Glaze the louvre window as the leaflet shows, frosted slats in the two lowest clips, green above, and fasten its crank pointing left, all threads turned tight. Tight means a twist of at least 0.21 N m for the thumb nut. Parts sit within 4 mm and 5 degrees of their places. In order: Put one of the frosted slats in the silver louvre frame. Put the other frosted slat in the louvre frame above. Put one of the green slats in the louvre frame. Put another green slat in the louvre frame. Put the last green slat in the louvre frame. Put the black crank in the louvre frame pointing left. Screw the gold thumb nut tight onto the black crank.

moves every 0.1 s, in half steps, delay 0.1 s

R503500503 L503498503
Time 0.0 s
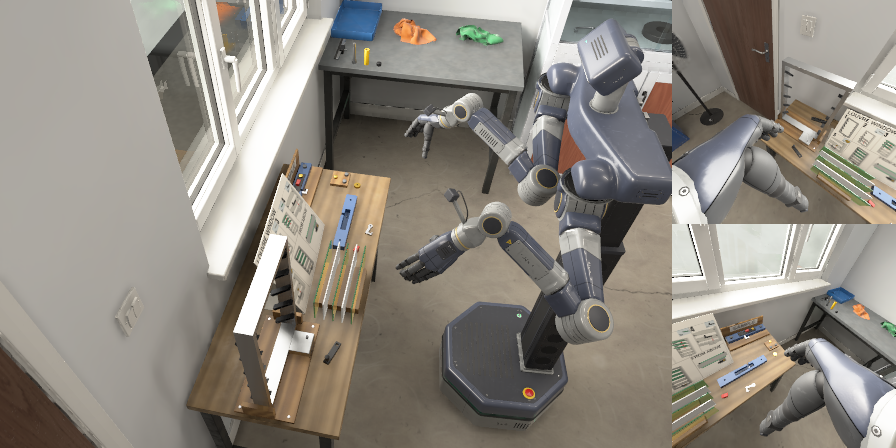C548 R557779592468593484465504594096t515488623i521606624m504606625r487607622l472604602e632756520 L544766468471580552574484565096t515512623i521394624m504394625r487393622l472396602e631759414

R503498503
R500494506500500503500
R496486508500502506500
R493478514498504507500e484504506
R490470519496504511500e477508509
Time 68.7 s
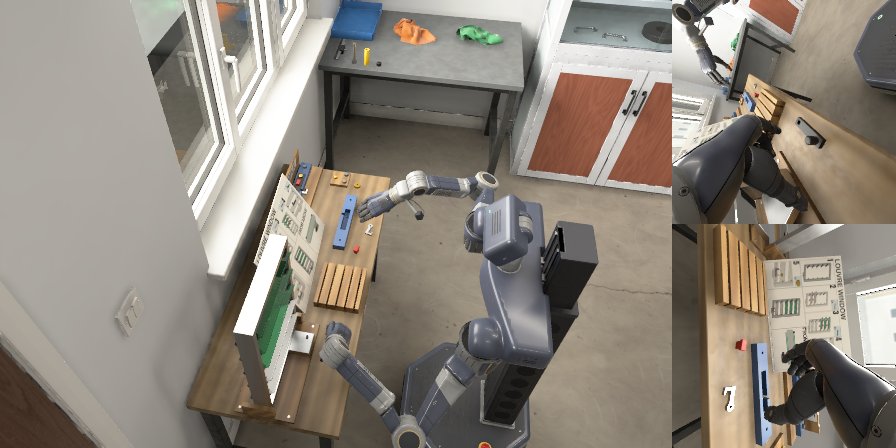C548 R525863592474585546414501450066t515497625i518598626m504559609r488563613l475570611e627845609 L489884471462590522450500413072t515512623i515394624m506456574r490460566l479461560e541871392

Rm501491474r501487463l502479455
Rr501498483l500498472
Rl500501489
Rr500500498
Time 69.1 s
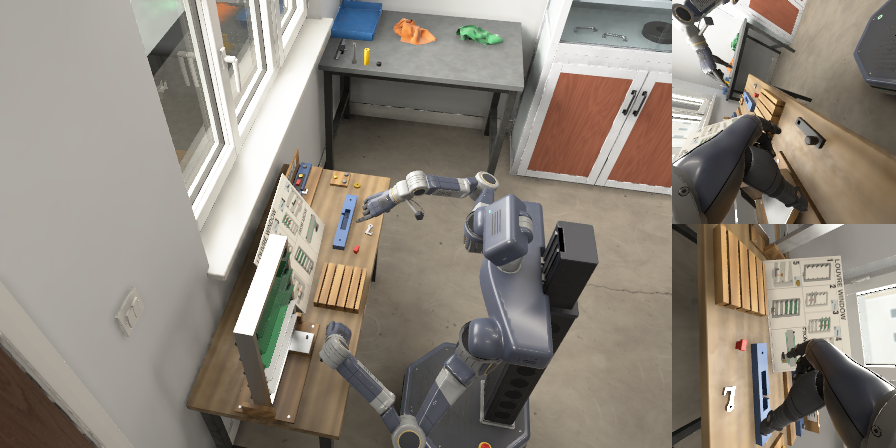C548 R525863592474585546414500450072t515488623i515606623m506544575r490540568l478539562e627845609 L489884470462590522450500413072t515512623i515394624m506456574r490460566l479461560e541871392

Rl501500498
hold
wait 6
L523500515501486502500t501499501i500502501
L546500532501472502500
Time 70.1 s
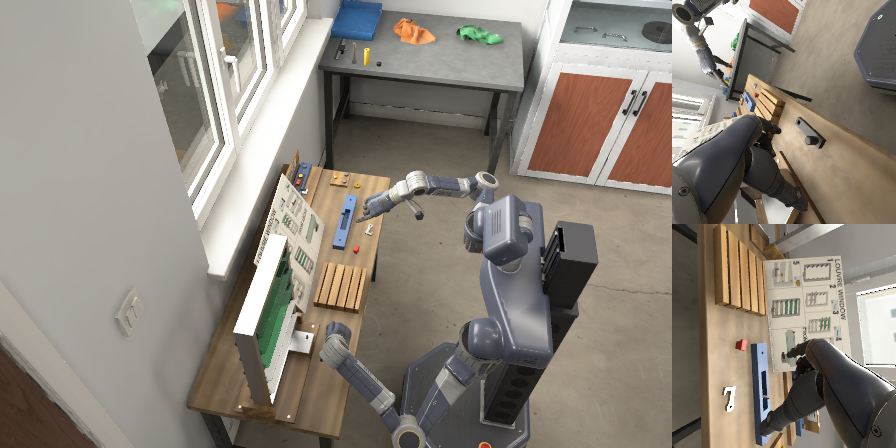C548 R524863592474585546414501450072t515488623i515606623m506544575r490540566l479539560e627845609 L489884471462590521452500412072t515512623i515394624m506456574r490460566l479461560e543872392

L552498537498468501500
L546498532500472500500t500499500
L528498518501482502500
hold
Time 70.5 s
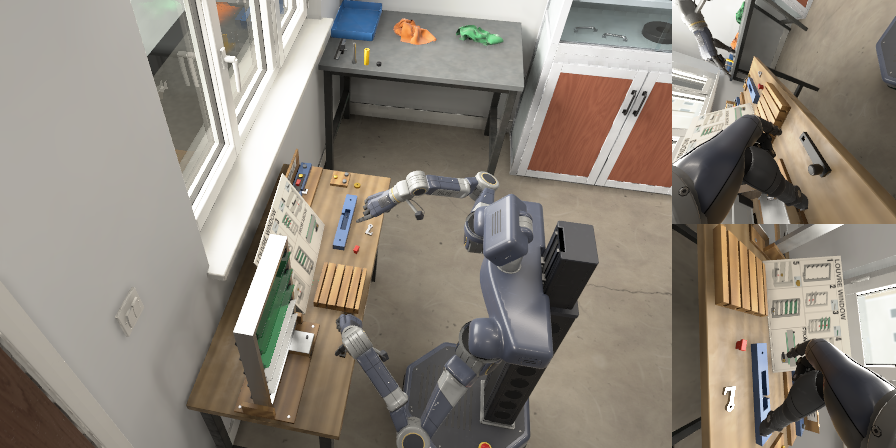C548 R525863592474585546414500450072t515488623i515606623m506544575r490540566l479539560e627845609 L499884478458590512472500404069t515510624i515397625m506456574r490460566l479461560e546876393

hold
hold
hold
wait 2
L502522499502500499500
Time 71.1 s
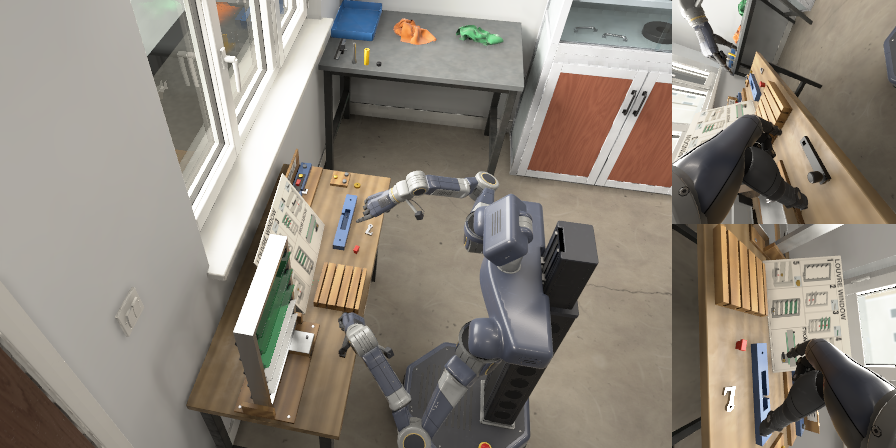C548 R525863592474585546414501450072t515488623i515606623m506544575r490540566l479539560e627845609 L499884478457590512473500404069t515510623i515397625m506456574r490460566l479461560e546876393

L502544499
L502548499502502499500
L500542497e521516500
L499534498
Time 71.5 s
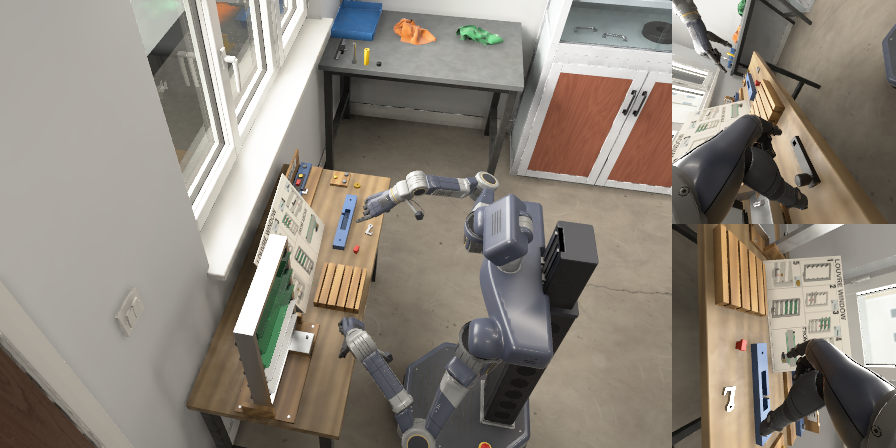C548 R525863592474585546414500450072t515488623i515606623m506544575r490540566l479539560e627845609 L499893478458590513472501404069t515510623i515397625m506456574r490460566l479461560e552882393

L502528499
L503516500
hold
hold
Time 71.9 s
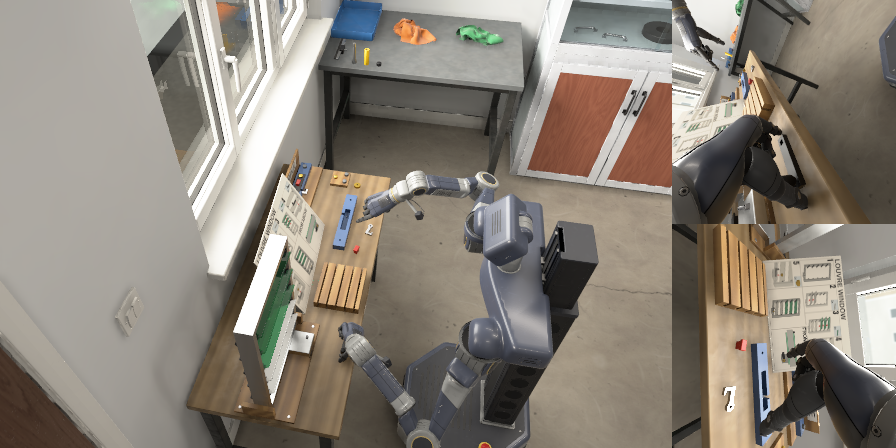C548 R525863592474585546414500450072t515488623i515606623m506544575r490540566l479539560e627845609 L499898478458590513472501404069t515510623i515397625m506456574r490460566l479461560e554884394

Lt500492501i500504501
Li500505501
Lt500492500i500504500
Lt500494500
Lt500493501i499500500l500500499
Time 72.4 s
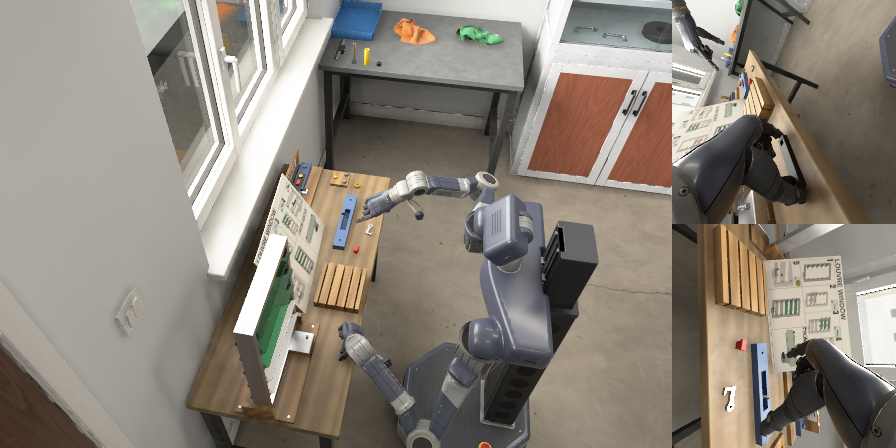C548 R525863592474585546414500450072t515488623i515606623m506544575r490540566l479539560e627845609 L499897478458590513472501404059t515504624i515404627m506456574r490460566l479461560e554883394

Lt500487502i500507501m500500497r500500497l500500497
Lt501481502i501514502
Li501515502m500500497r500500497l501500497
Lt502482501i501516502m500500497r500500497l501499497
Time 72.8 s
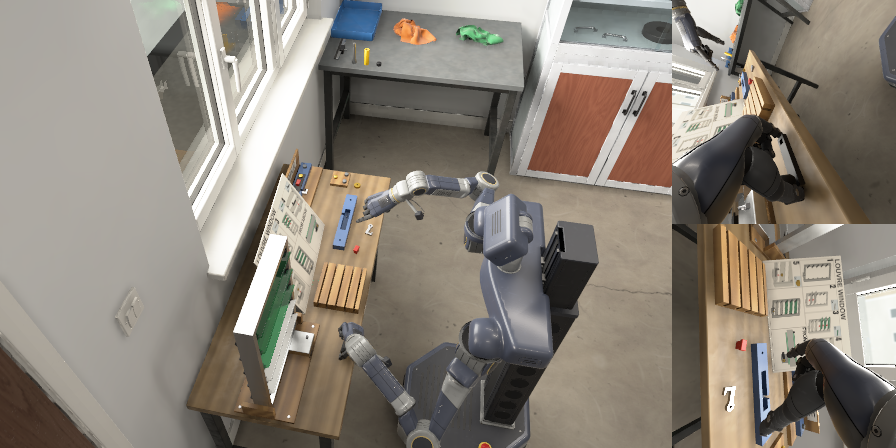C548 R525863592474585546414500450072t515488623i515606623m506544575r490540566l479539560e627845609 L499897478458590513472501404056t514501625i515404627m506456571r490460563l479461557e554883394

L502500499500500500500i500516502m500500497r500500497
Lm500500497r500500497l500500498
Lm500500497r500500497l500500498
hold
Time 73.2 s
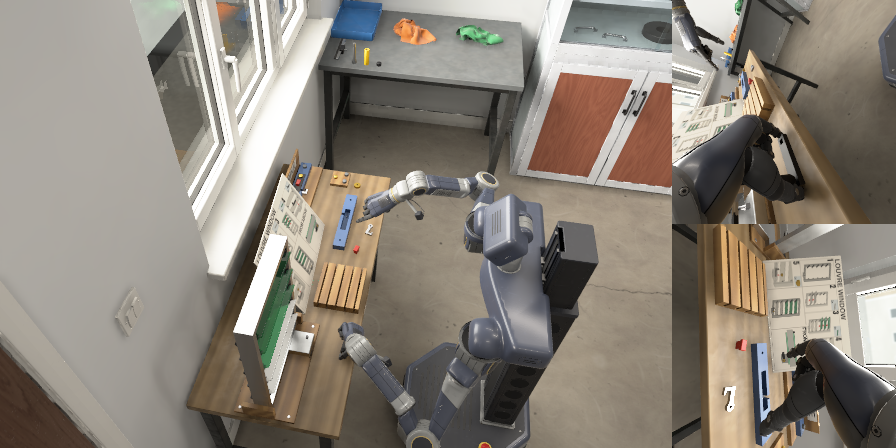C548 R525863592474585546414501450072t515488623i515606623m506544575r490540566l479539560e627845609 L499897478458590512472500404056t514500625i515404627m506456568r490460560l479460554e553883394

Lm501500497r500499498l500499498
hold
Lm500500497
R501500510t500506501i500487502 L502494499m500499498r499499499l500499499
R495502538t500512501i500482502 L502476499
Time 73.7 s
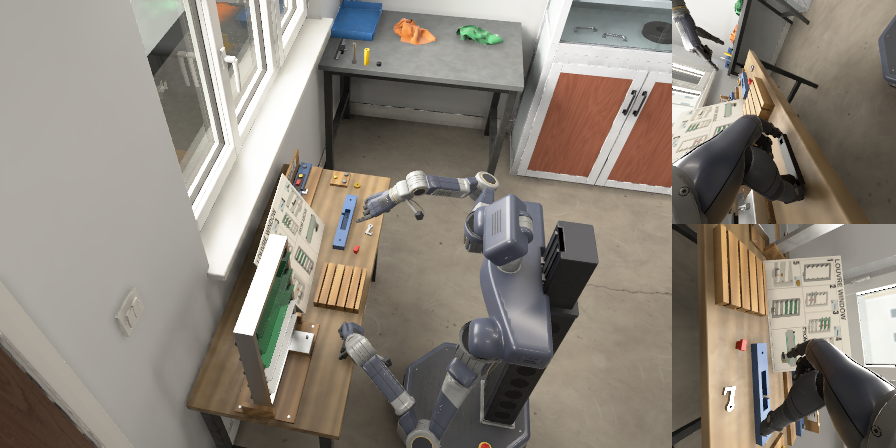C548 R524863592474585546414501450072t515488623i515605624m506544575r490540566l479539560e627846609 L499897478458590512472500404056t514500625i515404627m507456564r491460558l479459552e553883394

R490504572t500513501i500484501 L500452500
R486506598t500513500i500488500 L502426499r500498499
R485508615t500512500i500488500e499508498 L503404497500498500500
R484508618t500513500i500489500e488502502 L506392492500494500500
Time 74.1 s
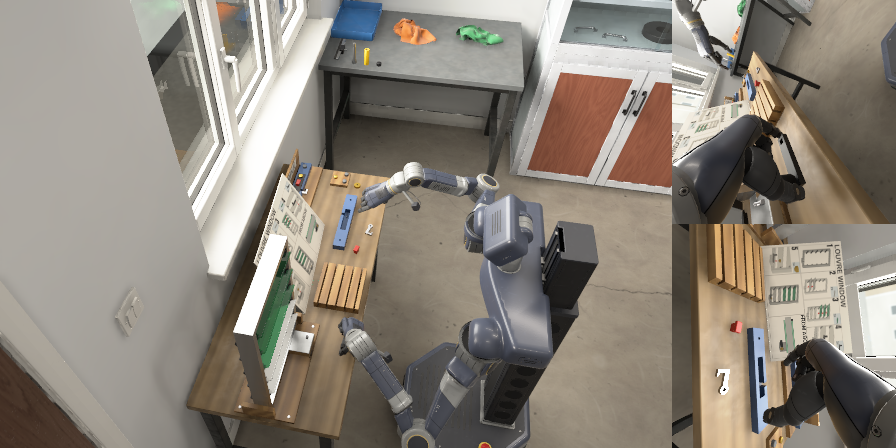C548 R522864610474585546414500450045t515504624i515584625m506544575r490540566l479539560e627848608 L499885478458590512472500404056t515500625i515404627m507455563r490458556l478458551e545875393

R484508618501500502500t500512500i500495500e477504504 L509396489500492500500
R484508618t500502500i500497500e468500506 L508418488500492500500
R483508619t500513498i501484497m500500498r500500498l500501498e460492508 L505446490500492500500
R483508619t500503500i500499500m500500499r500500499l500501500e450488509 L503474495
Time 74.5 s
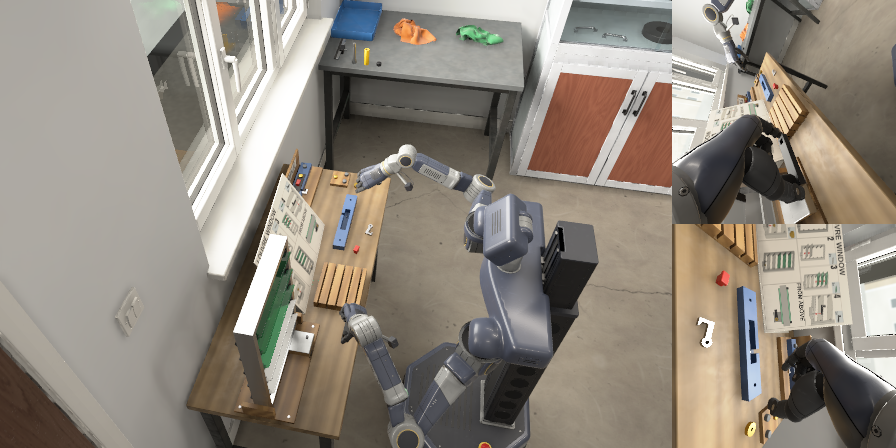C548 R518867637473585545414500449030t515515624i515576625m506544575r490540566l479539560e621848610 L501864476457590510478500402056t515500625i515404627m507455563r490457556l478458551e538864391

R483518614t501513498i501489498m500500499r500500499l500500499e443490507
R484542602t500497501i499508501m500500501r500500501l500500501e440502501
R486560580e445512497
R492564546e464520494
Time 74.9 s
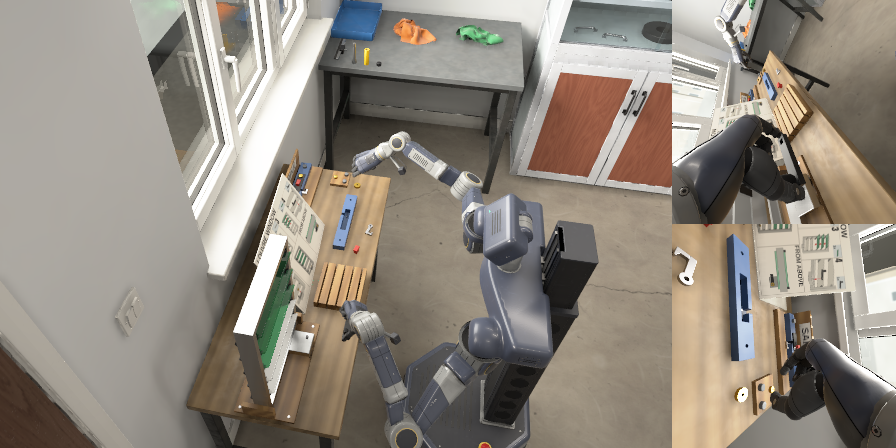C548 R515874662473585545414500449020t516522624i516571625m506543574r490540566l478539559e608847610 L501863475457590509479500402056t515500625i515404627m507455563r490457556l478458551e537863391

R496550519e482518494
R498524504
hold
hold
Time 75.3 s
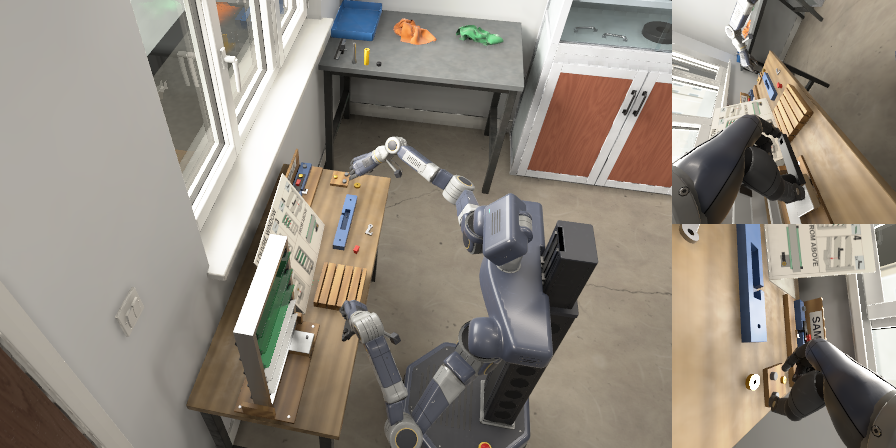C548 R513883666473585546414500450026t515518625i515576625m506543574r490540566l478539560e606850610 L501863475457590509479500402056t515500625i515404627m507455563r490457556l478458551e537863391

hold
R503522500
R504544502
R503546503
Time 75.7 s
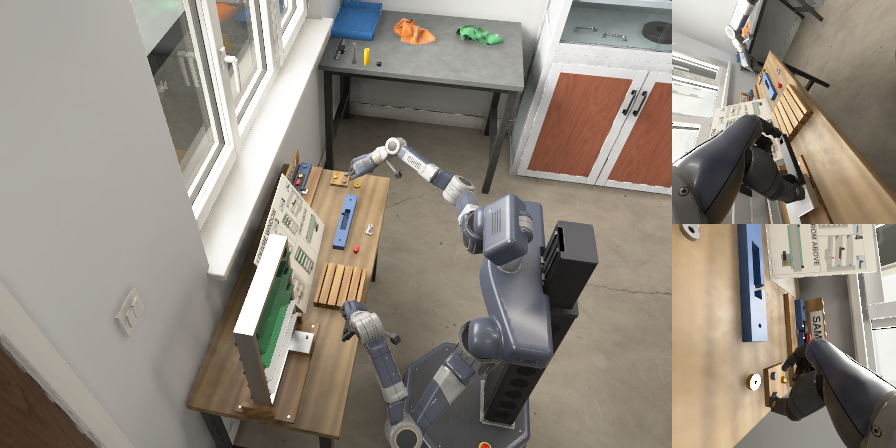C548 R514887666473585546414500450026t515518625i515576625m506543574r490540566l478539560e605852609 L501863475457590509479500402056t515500625i515404627m507455563r490457556l478458551e537863391

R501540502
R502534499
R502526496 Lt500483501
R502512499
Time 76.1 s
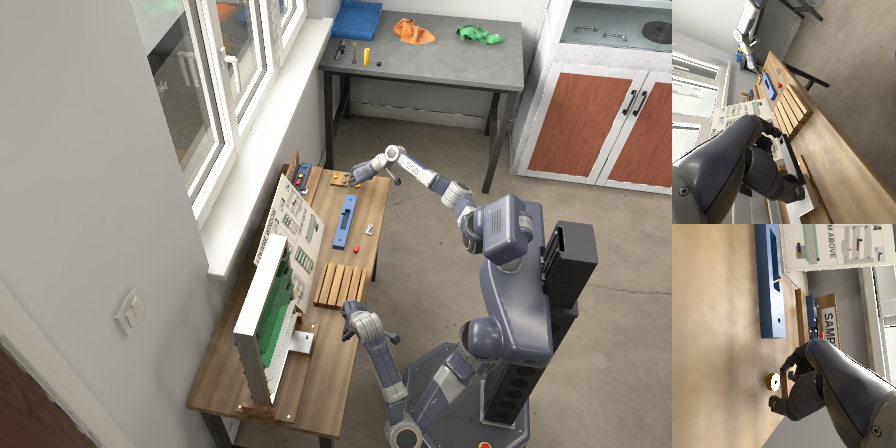C548 R514896667473585546414500450026t515518625i515576625m506543574r490540566l478539560e604856608 L501863475457590509479500402056t515500625i515404627m507455563r490457556l478459551e537863391

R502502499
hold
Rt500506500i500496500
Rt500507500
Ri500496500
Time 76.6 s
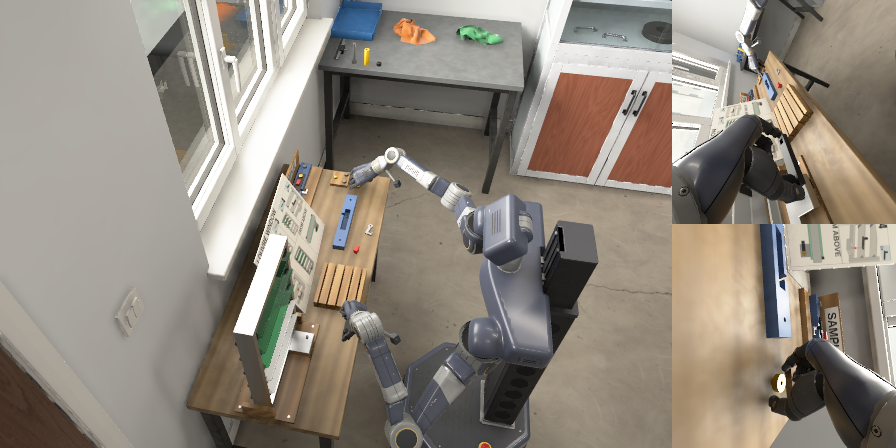C548 R514897667473585546414500450023t515521625i515574625m506543574r490540566l478539560e604857608 L501863475457590509479500402056t515500625i515404627m507455563r490457556l478459551e537863391

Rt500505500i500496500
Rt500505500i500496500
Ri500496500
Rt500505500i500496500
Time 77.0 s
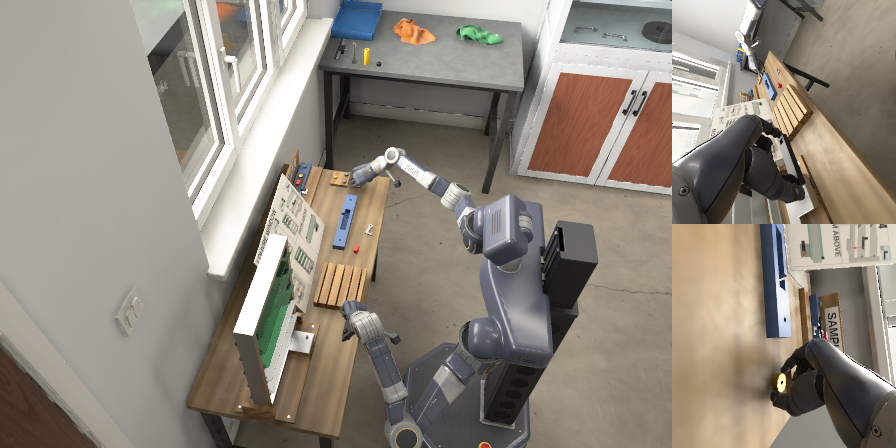C548 R514897667473585546414500450014t515528625i515570625m506543574r490540566l478539560e604857608 L501863475457590509479500402056t515500625i515404627m507455563r490457556l478458551e537863391

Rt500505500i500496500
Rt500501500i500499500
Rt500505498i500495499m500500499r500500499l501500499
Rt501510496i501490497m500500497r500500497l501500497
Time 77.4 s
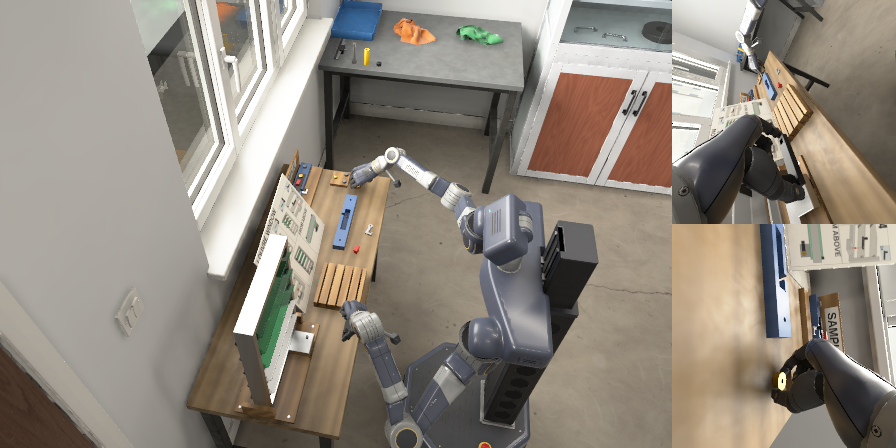C548 R514897667473585546414500450012t515529625i515569626m506543574r490540566l478539560e604857608 L501863475457590509479500402056t515500625i515404627m507455563r490457556l478458551e537863391

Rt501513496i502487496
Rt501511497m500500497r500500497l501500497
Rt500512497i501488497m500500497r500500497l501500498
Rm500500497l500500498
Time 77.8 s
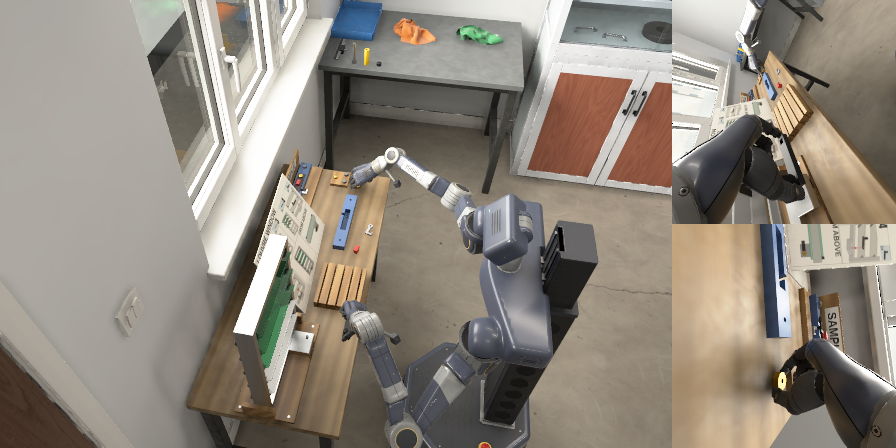C548 R514897667473585546414500450010t516531624i516567625m506544571r490540563l479540556e604857608 L501863475457590509479500402056t515500625i515404627m507455563r490457556l478458551e537863391

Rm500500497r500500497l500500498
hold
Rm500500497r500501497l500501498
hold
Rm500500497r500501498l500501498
